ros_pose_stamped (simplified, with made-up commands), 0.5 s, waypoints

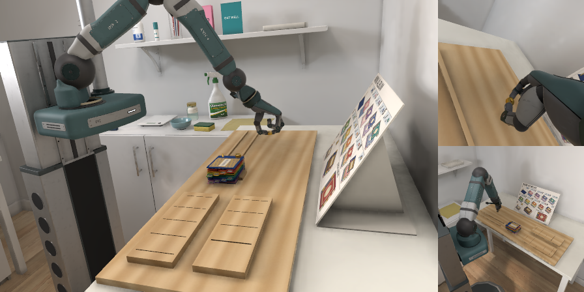R 501 397 60, 0 0 -100, 76 65 0, 5, tips 18 32 107, 18 60 108, 7 45 63. Base. Camera 992 -650 414, -53 79 -31, 84 53 -9
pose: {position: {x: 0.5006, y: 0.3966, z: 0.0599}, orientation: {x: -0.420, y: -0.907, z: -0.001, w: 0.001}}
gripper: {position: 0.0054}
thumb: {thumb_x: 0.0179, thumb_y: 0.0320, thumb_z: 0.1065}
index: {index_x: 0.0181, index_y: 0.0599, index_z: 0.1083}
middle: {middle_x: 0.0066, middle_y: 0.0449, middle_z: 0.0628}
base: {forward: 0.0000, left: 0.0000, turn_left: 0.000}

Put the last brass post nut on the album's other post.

pose: {position: {x: 0.4637, y: 0.2246, z: 0.0809}, orientation: {x: -0.521, y: -0.853, z: 0.003, w: 0.000}}
gripper: {position: 0.0000}
thumb: {thumb_x: 0.0177, thumb_y: 0.0354, thumb_z: 0.1048}
index: {index_x: 0.0192, index_y: 0.0539, index_z: 0.1055}
